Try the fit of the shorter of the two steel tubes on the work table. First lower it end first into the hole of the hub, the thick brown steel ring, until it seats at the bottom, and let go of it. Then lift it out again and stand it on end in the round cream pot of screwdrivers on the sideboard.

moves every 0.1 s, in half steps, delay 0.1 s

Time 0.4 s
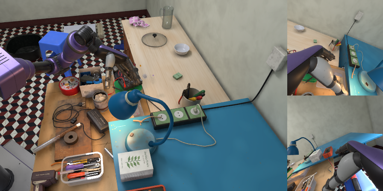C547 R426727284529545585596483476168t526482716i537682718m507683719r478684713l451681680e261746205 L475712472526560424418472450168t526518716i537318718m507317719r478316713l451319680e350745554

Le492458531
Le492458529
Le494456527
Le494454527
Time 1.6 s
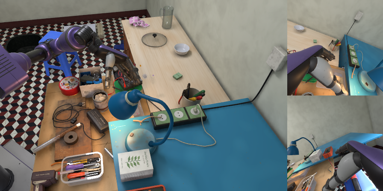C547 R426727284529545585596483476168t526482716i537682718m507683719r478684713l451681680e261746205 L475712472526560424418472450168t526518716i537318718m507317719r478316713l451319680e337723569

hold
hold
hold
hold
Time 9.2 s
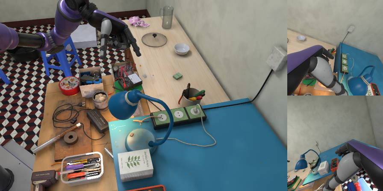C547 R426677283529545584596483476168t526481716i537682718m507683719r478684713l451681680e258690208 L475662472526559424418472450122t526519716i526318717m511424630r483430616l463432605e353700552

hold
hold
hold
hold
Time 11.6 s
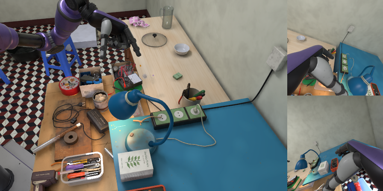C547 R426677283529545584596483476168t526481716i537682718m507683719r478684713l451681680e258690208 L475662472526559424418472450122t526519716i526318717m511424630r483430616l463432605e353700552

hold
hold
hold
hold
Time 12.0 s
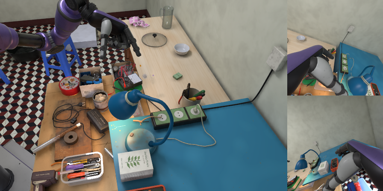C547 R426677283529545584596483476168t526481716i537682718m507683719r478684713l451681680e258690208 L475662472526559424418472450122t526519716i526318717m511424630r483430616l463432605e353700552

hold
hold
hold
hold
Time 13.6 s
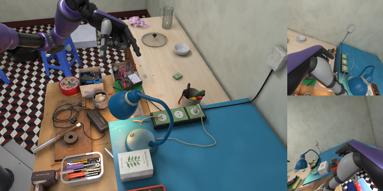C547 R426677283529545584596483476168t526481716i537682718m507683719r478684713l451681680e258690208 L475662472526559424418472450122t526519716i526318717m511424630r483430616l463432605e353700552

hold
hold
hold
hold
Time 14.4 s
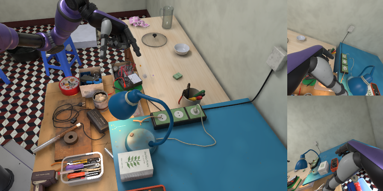C547 R426677283529545584596483476168t526481716i537682718m507683719r478684713l451681680e258690208 L475662472526559424418472450122t526519716i526318717m511424630r483430616l463432605e353700552

hold
hold
hold
hold
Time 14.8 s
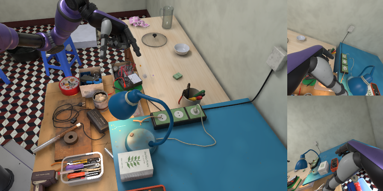C547 R426677283529545584596483476168t526481716i537682718m507683719r478684713l451681680e258690208 L475662472526559424418472450122t526519716i526318717m511424630r483430616l463432605e353700552

hold
hold
hold
hold
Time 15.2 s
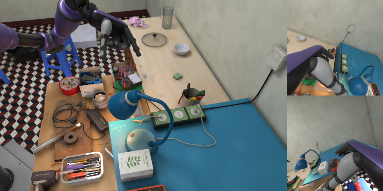C547 R426677283529545584596483476168t526481716i537682718m507683719r478684713l451681680e258690208 L475662472526559424418472450122t526519716i526318717m511424630r483430616l463432605e353700552

hold
hold
hold
hold
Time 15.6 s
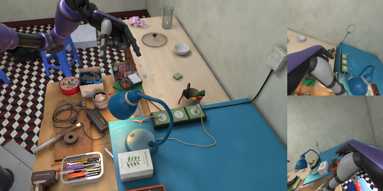C547 R426677283529545584596483476168t526481716i537682718m507683719r478684713l451681680e258690208 L475662472526559424418472450122t526519716i526318717m511424630r483430616l463432605e353700552

hold
hold
hold
hold
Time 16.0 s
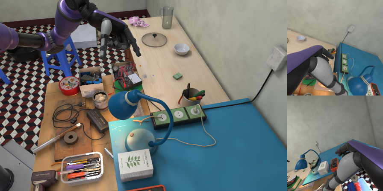C547 R426677283529545584596483476168t526481716i537682718m507683719r478684713l451681680e258690208 L475662472526559424418472450122t526519716i526318717m511424630r483430616l463432605e353700552

hold
hold
hold
L496498501500502500500t500499500i500503501
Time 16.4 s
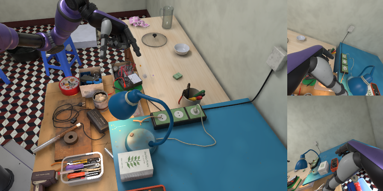C547 R426677283529545584596483476168t526481716i537682718m507683719r478684713l451681680e258690208 L475662472526559424418472450122t526519716i526318717m511424630r483430616l463432605e353700552

L492498499504506499500t500491501i500516502
L489498494507512495500t500487501i500518502
L485496490511520493500t500485501i500514501
L482498487515526494500t500487500i500512500
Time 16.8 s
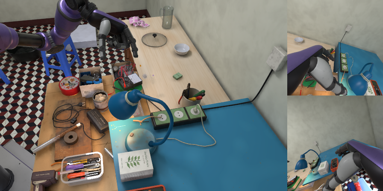C547 R426677283529545584596483476168t526481716i537682718m507683719r478684713l451681680e258690208 L473662471521563425413477457098t527505718i526337720m511424630r483430616l463432605e353699552

L478498485517530492500t500487500i500511500
L476498485515530490500t500487500i500510500
L476498485515530490500t500487500i500511500
L478500485515530492500t500488500i500511500
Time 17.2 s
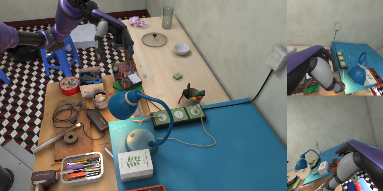C547 R426677283529545584596483476168t526481716i537682718m507683719r478684713l451681680e258690208 L467663467508572431404488476074t527488718i527351720m511424630r483430616l463432605e354696554

L478500483515530492500t500489500i500511500
L476500483515532490500t500490500i500512500
L476502483515532490500t500490500i500512497
L476504483515530490500t500490500i500512489
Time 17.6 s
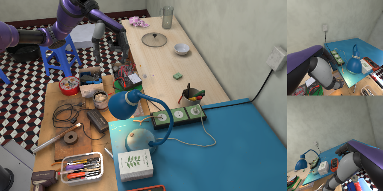C547 R426677283529545584596483476168t526481716i537682718m507683719r478684713l451681680e258690208 L462664464497581441400497500052t527474718i527367719m511424630r483430616l463432605e357692556

L478504481513530490500t500490495i501512482
L478504481513530490500t500491490i502511483
L478506483513530490500t500492486i502510490
L478508483512530487500t500498494i502510497
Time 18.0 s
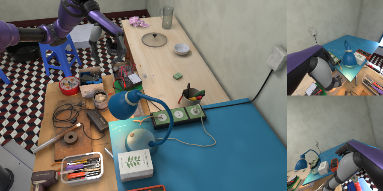C547 R426677283529545584596483476168t526481716i537682718m507683719r478684713l451681680e258690208 L457666460491588453403503525031t527461708i529383698m511424630r483430616l463432605e360688558

L478510483512530487500t500498496i501511499
L478512483512530489500t502492493i501511500e519470511
L480516483510532487500t502488491i500505500
L480520483510532487500t502490493i501505500
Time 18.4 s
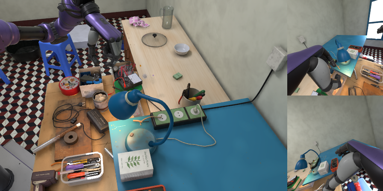C547 R426677283529545584596483476168t526481716i537682718m507683719r478684713l451681680e258690208 L453670457490593466413509549017t528452698i530394698m511424630r483430616l463432605e361685559

L482520483508530487500t501493497
L484522484508530487500t501495499
L482524481506532487500t500493500
L484526482506532485500
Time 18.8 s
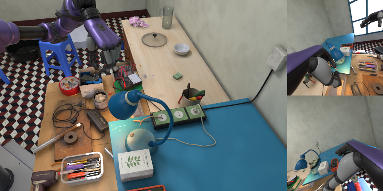C547 R426677283529545584596483476168t526481716i537682718m507683719r478684713l451681680e258690208 L449675453493597475430512570007t530444695i531397698m511424630r483430616l463432605e362685558

L484528482504530484500t500496500
L485526480504530484500t500497500m499500500
L485528480504530482500t500501500i500502499r500500499l500500499
L487528480502530482500t500498499i501504498m499500497r500499496l500499497
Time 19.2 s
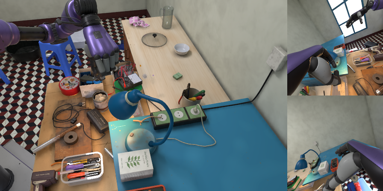C547 R426677283529545584596483476168t526481716i537682718m507683719r478684713l451681680e258690208 L447682449500598482451516586003t529440696i531398698m510424630r483430616l463432604e362687557

L487530478500530482500t500499500i501501500m499500500r500500499l501500500
L487530478500530482500t500497499i501502499m500500499r500500499l501500499
L487532476500530482500t500499501i500498501m500499502r500500502l500500502
L487530476500530482500l500500501
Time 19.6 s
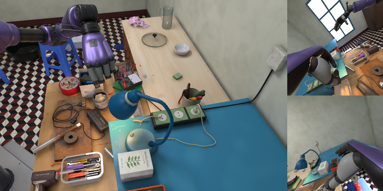C547 R426677283529545584596483476168t526481716i537682718m507683719r478684713l451681680e258690208 L445689443511598483476519595000t529438695i533399697m510424629r483430615l463432603e360691556

L487532476500530482500i500498501
L487534474498530482500
L488536472496530481500
L490536472497528479500
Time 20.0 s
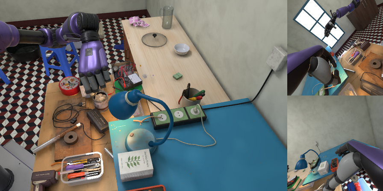C547 R426677283529545584596483476168t526481716i537682718m507683719r478684713l451681680e258690208 L444697437521596480503519598002t529438696i533397698m510423630r483429616l463432604e359694554

L488538472497528479500
L486540470497530479500e506512487
L488542470495528479500e504516486
L488544470495528479500e502522482
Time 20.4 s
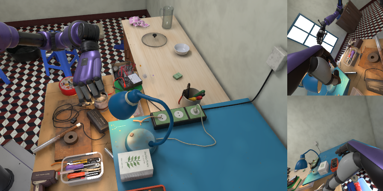C547 R426677283529545584596483476168t526481716i537682718m507683719r478684713l451681680e258690208 L443706429532591473529518594002t529438696i533397698m510423630r483429616l463432604e356699551

L486548468493528479500
L486546466493528479500i499500500m501500500
L487548464493528479500
L487548464493526477500i499500500
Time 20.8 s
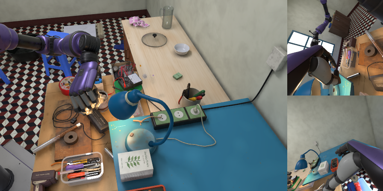C547 R426677283529545584596483476168t526481716i537682718m507683719r478684713l451681680e258690208 L441717421540583461552514584002t529438696i532397698m511423630r483429616l463432604e352706547

L487550464493526479500i499500500
L487550464493526479500
L487550464493528479500
L487552464493528477500
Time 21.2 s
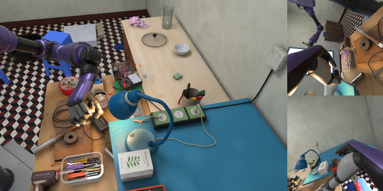C547 R426677283529545584596483476168t526481716i537682718m507683719r478684713l451681680e258690208 L439728411544573448571507570002t529438696i531397698m511423630r483429616l463432604e349712542

L489558462493526477500
L493566461493526479500
L499574460494522483500
L505578462496516487500
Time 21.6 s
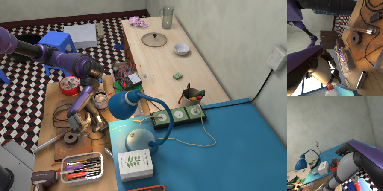C547 R426677283529545584596483476168t526481716i537682718m507683719r478684713l451681680e258690208 L438742401544562435584497554002t529438696i531397698m511423630r483429616l463432604e347718536

L505564474499508494500
L504542486
L503518494
L500504500
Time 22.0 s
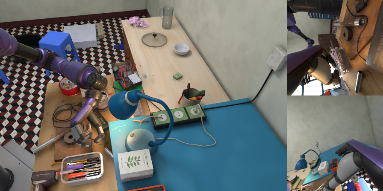C547 R426677283529545584596483476168t526481716i537682718m507683719r478684713l451681680e258690208 L439753396543560432586495551002t529438696i531397698m511423630r483429616l463432604e347721532

hold
Lm499500500
hold
hold
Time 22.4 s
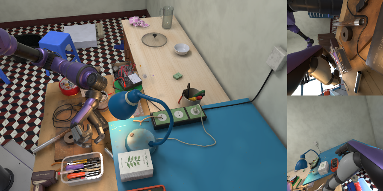C547 R426677283529545584596483476168t526481716i537682718m507683719r478684713l451681680e258690208 L439753396543560433586495551002t529438696i531397698m510424630r483429616l463432604e348721532

hold
L497498504i501500500
Lm499500500
L498498502
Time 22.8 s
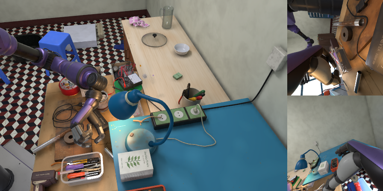C547 R426677283529545584596483476168t526481716i537682718m507683719r478684713l451681680e258690208 L439753397543560433586495551002t529438696i532397698m510424630r483429616l463432604e347721532

hold
hold
L505516505500502498500i501500500
L513536508503504496500m499500500
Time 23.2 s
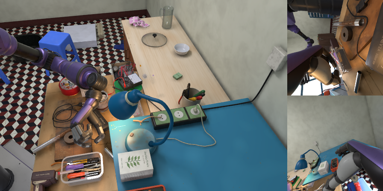C547 R426677283529545584596483476168t526481716i537682718m507683719r478684713l451681680e258690208 L439754397543560433586495551002t529438696i533397698m509424630r483429616l463432604e348721532

L517550508503506496500
L521552509502506498500
L527548510504504499500m501500500
L531546510504502499500
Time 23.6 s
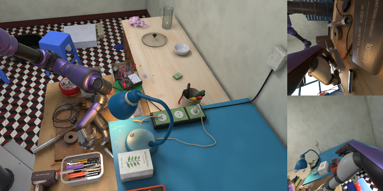C547 R426677283529545584596483476168t526481716i537682718m507683719r478684713l451681680e258690208 L444766398541560432588492546002t529438696i533397698m509424630r483429616l463432604e351722529

L537542509
L539538507i499500500
L530530504
L516524502
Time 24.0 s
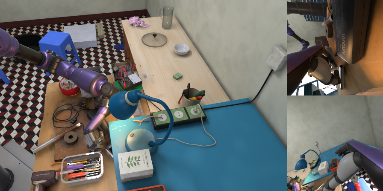C547 R426677283529545584596483476168t526481716i537682718m507683719r478684713l451681680e257690208 L453775400540560431589493545002t529438696i533397698m510424630r483429616l463432604e356723525

L504520503
L500516502
L498508502502498498500i499500500m501500500
Lt500499499
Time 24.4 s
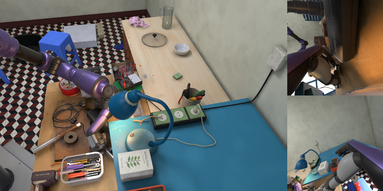C547 R426677283529545584596483476168t526481716i537682718m507683719r478684713l451681680e258690208 L454778400541561432588492546004t529440696i532396699m510424630r483429616l463432604e356724524

L495500507507496505500i499501499
L492500513511494510500i499502499
L488498517512492514500t501498499i498502499e523496493
L485498520514492516500e525496493
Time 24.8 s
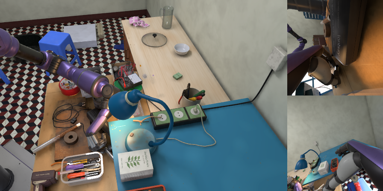C547 R426677283529545584596483476168t526481716i537682718m507683719r478684713l451681680e258690208 L452779402540568439587494549003t529439696i531397698m511424630r483429616l463432604e357722526

L487496520514492516500t501498499i499502499
L489496519512492516500i500502499m499500501
L490498517510494513500t501498500
L490496515509496511500i501502499
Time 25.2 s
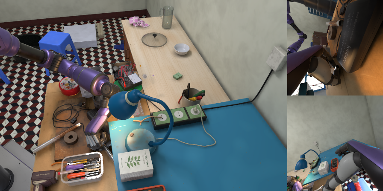C547 R426677283529545584596483476168t526481716i537682718m507683719r478684713l451681680e258690208 L449779407535578449584498555002t529438695i531397698m510424630r483429616l463432604e360720528

L493486509505498507500m499500500
L496476503i501502500
L490472497t499500500m499500500
L483474490t499501500i501500500m499500500
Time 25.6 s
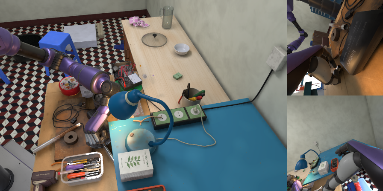C547 R426677283529545584596483476168t526481716i537682718m507683719r478684713l451681680e258690208 L448775408533581451583500555000t530437695i532398698m510424630r483429616l463432604e361718530

L480482487i501499500m498500500
L481486489i501499500
L489492494
L494496499m499500500
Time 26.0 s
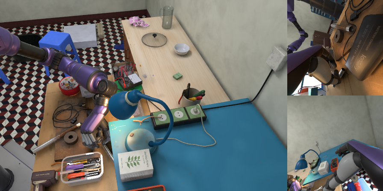C547 R426677283529545584596483476168t526481716i537682718m507683719r478684713l451681680e258690208 L445772405533581452583499556001t529438695i534398698m508424630r483429616l463432604e360718530

hold
hold
L504502503499494504500t500505500i500496500
L508504503499490506500t500510500i499490500m499500500
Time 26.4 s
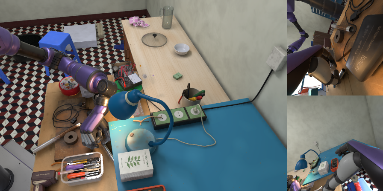C547 R426677283529545584596483476168t526481716i537682718m507683719r478684713l451681680e258690208 L445773406533581452582500557002t529439695i534397698m507424630r483429616l463432604e360718530

L508506503501488506500
L508506501501488506500
L508506501499486506500i500499500
L508506503499486506500
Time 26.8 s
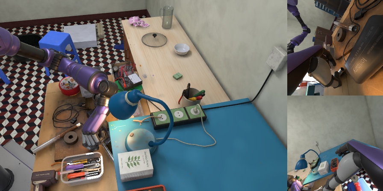C547 R426677283529545584596483476168t526481716i537682718m507683719r478684713l451681680e258690208 L447774406533583455576505565016t529448695i533387698m507424630r483429616l463432604e359719529

L507506505501488506500
L507506505501488504500
L508510503499488504500i499500500
L506516503499490504500
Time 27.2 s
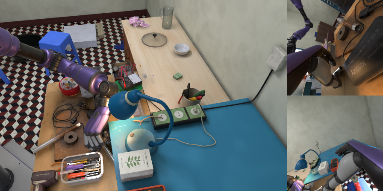C547 R426677283529545584596483476168t526481716i537682718m507683719r478684713l451681680e258690208 L449777407532585459569508572016t529448695i533387698m507424630r483429616l463432604e358720528

L503518504
L499516504500498498500
L500512502
L500510502
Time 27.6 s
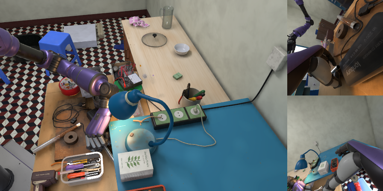C547 R426677283529545584596483476168t526481716i537682718m507683719r478684713l451681680e258690208 L450781407533585460568509573016t529448695i533387698m507424630r483429616l463432604e357721528

Lm500499500
hold
Lt501502502i499500500
Li498501500
Lt501498502i499504500m502500501
Lt501496501i499505500
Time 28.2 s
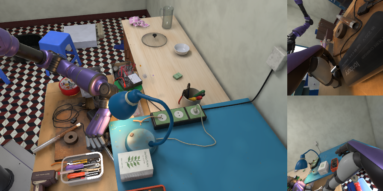C547 R426677283529545584596483476168t526481716i537682718m507683719r478684713l451681680e258690208 L450781408533585460567508573015t529447695i532387699m507424629r483429616l463432604e357721528

L498504500i500506499m502500501
Li500506499
Li500505500
Lt501498501i499505500
